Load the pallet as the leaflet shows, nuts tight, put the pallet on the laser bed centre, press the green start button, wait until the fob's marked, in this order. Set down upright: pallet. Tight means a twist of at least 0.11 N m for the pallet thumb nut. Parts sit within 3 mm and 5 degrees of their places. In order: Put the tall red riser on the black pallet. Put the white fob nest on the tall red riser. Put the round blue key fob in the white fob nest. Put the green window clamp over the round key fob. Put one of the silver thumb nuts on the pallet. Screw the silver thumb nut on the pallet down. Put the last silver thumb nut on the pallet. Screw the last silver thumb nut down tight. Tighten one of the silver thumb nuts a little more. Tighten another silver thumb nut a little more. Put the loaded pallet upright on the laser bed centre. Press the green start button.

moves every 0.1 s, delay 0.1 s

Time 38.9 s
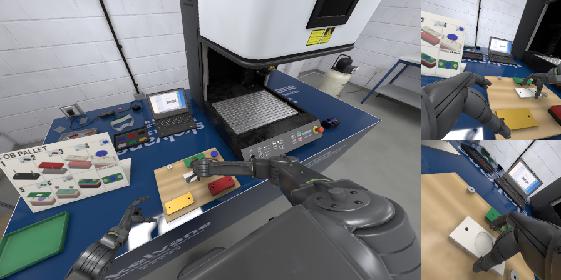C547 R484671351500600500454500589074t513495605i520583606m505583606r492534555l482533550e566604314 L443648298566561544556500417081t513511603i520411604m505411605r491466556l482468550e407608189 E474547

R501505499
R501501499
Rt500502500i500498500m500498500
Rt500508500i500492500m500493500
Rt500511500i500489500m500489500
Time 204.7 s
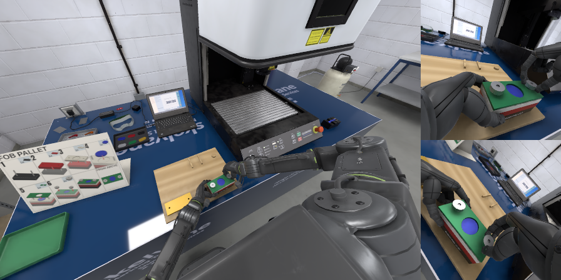C547 R527660340501600499435501576017t511524604i520554605m505554605r491536547l482535543e604575308 L507670329575555536543500410052t513492604i520427605m505428605r492464548l482466543e455628225 E474547

R499499499501546500500t509516496i498493498m500494498 Lt503461488i499521497m500521494
R498499498501535500500t509513497i498494499m500496499 Lt502469492i499517498m501518496l500499499
Rt510512497i499495499m500497499 Lt501477496i499513499m501514497
R499499498501507499500t510511497 Lt501484498i499510500m501510498
Rt507510497i499496498 Lt500488499i500507500m500508499
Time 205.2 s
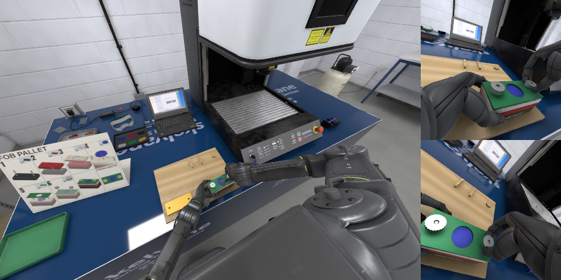C547 R527660340500600500483500598019t511523605i519554605m505554605r491536547l482535543e599584308 L507670329576555536543500410052t513492604i520427605m505428605r492464547l482465543e456628225 E474547

Rt507512497 Lt500491499i500506500m500507499
Rt506513497i499495498m500495498 Lm500507499
Rt502506499i500497500m500498499 Lt500496500i500503500m500503500
Rt500499500i500500501m500501500 Lt500499500i500499500m500499500
Ri500501500m500501500 Lt500501500
Rt501498500i500502500m500502500 Lt500501500i500498500m500498500
Rt501498500i500502500m500502500 Lt500502500i500498500m500498500
Rt501496500i500505500m500505500 Lt500504500i500496500m500496500
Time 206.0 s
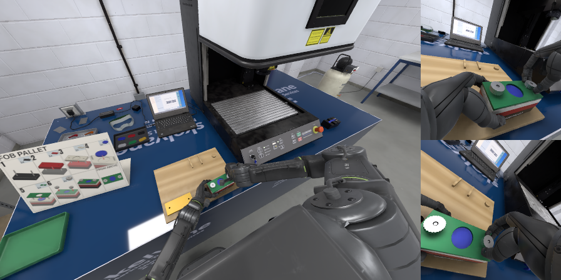C547 R527660340501600500484500599023t511521605i520556605m505556605r491536547l482535543e599584308 L507670329576555536543500410058t512495604i520424605m505425605r492464547l482464542e456628225 E474547

Rt501495500i500506500m500506500r500499504l500499501 Lt500510500i500491500m500491500r500500501l500501501
Rr500499503l501498504 Lr500502505l501502504
Rt501498500r500498506l500499503 Li500496500m500496500r500501504l501503504
Rl501499505 Lt500501500i500501500r500502504l500501505
Rr500499504 Li500502500m500501500r500501504
